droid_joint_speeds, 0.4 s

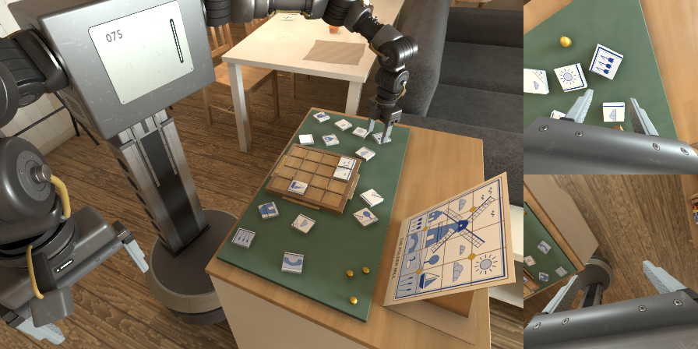R joints 131 43 -129 107 -72 25 148, 498 -359 353, 0 0 -100, 0 -100 0, 110. L joints 79 59 -105 72 -65 2 -9, 499 548 72, 0 -1 -100, 91 -40 0, 62. Torso joints 759. Base. Camera 788 -327 724, -51 51 -70, 75 66 -7

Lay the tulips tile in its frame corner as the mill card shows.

[0.00, 0.00, 0.00, 0.00, 0.00, 0.00, 0.00, 0.00, -0.03, -0.03, -0.11, -0.41, 0.09, 0.21, -0.63, 0.44, 0.000, 0.000, 0.000, 0.000]
